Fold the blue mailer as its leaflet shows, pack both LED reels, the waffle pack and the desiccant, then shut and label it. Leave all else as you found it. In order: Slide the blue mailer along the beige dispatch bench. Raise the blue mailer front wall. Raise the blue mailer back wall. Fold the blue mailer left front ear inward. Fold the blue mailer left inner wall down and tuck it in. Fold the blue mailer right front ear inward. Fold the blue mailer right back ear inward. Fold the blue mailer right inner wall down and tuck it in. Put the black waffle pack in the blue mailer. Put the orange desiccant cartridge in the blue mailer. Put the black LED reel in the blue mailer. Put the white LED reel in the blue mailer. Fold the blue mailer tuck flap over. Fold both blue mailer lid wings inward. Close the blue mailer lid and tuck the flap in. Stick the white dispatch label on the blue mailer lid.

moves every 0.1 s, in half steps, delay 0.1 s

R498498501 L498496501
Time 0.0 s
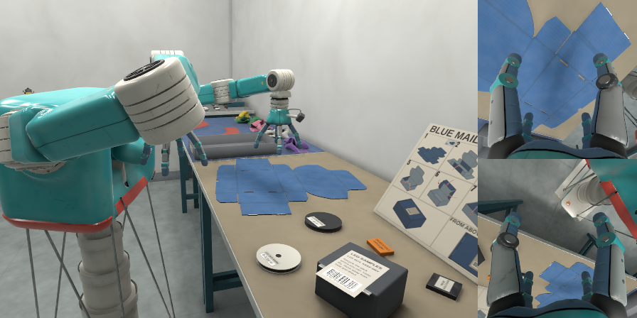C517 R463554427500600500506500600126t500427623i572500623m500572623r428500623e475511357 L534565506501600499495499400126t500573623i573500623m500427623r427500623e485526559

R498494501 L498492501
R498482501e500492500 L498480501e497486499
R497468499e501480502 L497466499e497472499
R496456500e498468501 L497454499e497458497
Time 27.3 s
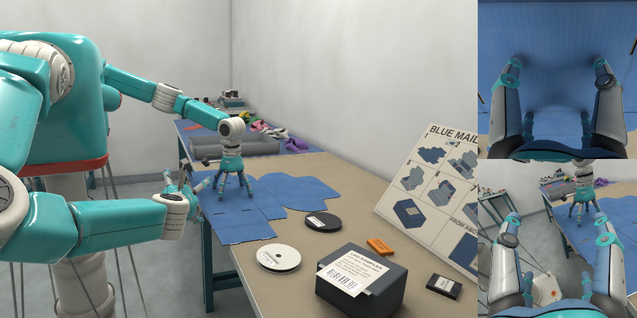C517 R470577427496524597555581482126t500427623i573500623m500572623r428500623e431536322 L495601497500600499412500548126t500569624i570500624m500429624r431500624e436530536

R565480479500502511500e519508510 L423500496501498502500t500503499i503500499m500499499r497500499
R567482485501502508500e525512514 L456518498m500498499r496500499
R569486495502502506500e527524524 L489526498m500497499r496500499
R569490505e533530530 L499522498r498500499
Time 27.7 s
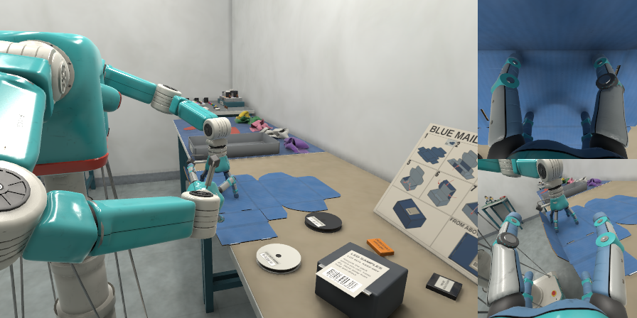C517 R486573424495523597548586482126t500427623i573500623m500572623r428500623e437539325 L483603496500600500412500547126t500572623i573500623m500428623r428500624e433532545

R566496520503500497500e542528535 L498516501502500499500
R565502530504500494500 L498514501503500497500
R561504541503500492500 L498512501505500492500
R554506545502502489500 L496512500507500484500
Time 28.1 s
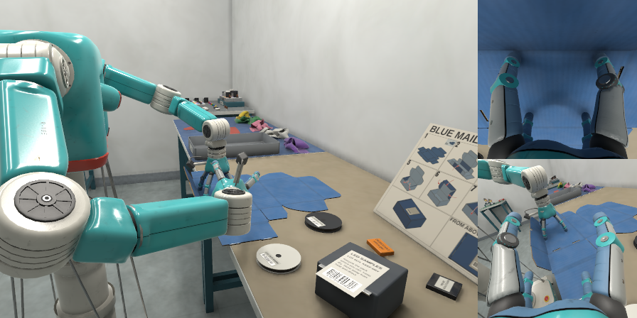C517 R500573430496521598551584484126t500427623i573500623m500572623r428500623e446545334 L483603496503600501412502547126t500573623i574500623m500428623r427500623e433532546

R551508549503502486500 L496510500508500482500
R551510549504500488500 L496510500508500482500t500499500i498500500
R552508551504500488500 L496510500507500480500
R552508551503500486500 L494510500509500479500
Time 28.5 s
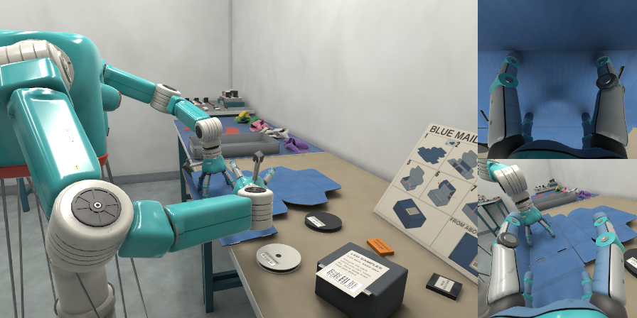C517 R511575440498518598559579487126t500427623i573500623m500572623r428500623e455551346 L483602496515599504413511548126t500574622i574500622m500427623r427500623e432531549

R545506545502500489500 L496512500507500480500i497500501
R535506534501500491500 L496512501507500484500t500498501
R521504520502502495500 L496514501505500490500i497500502
R510500509501502497500
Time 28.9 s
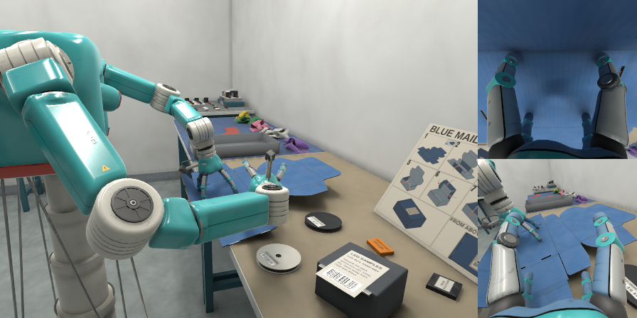C517 R518576448499516599565575488126t500427623i573500623m500572623r428500623e460554355 L483601496524597506414518548126t500574622i574500622m500427623r427500623e431531551

hold
Lt500497502i497500502
Li496500502
L499516503t500496502
hold
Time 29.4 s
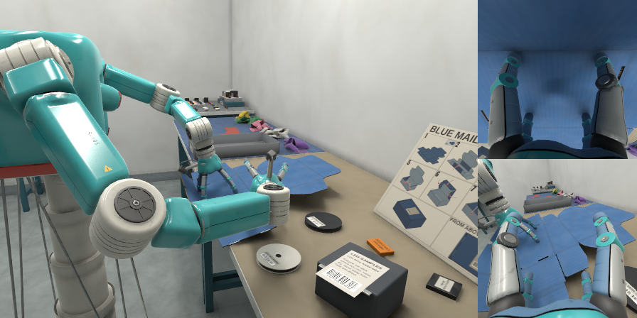C517 R519576448500516599565575488126t500427623i573500623m500572623r428500623e460554355 L483601496524597506414518548126t500574623i573500623m500427623r427500623e431531551

R499498498 Lr501500501
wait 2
Li496500502
Lt500495501
R502502499 Lr502500500
R508516503499500503500
